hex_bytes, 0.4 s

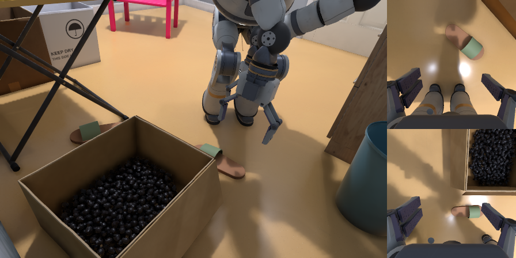R 162 375 507, -9 99 -11, -82 -1 58, 120. L 230 452 783, 0 100 0, -100 0 -5, 120. Camera 707, 5 60 80, 100 -9 0

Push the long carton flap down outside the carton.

done
